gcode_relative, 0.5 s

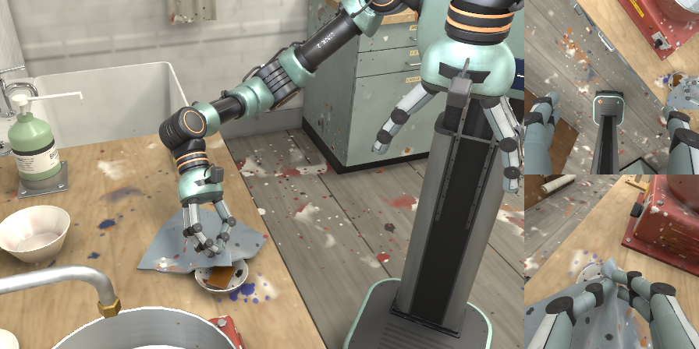R 587 -363 75, 48 59 -65, 87 -41 28, 0, tips 0 -6 143, 12 8 145, -12 11 146. L 624 -14 394, -1 0 -100, 0 -100 0, 126, tips 0 75 145, 12 -74 147, -12 -74 147. Camera 1158 24 716, -73 -37 -57, -46 89 0

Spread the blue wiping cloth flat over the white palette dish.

T1 G91 G1 X38.1 Y66.4 Z-18.6 A1.1 B1.4 C1.5 S0.0
